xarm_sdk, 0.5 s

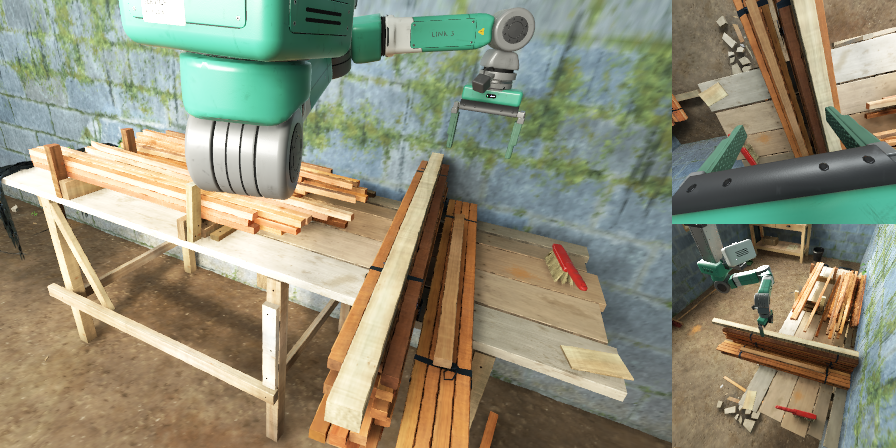R 487 -235 436, 0 0 -100, 0 100 0, 110. Base. Camera -383 -280 636, 83 34 -45, 42 -91 8
arm.set_servo_cartesian([487.4, -234.6, 435.6, -180.0, 0.0, 180.0])
arm.set_gripper_position(850)
base.move(0.0, 0.0, 0.0)

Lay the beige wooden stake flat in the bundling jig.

arm.set_servo_cartesian([490.2, -222.7, 418.4, -180.0, 0.0, 180.5])
arm.set_gripper_position(649)
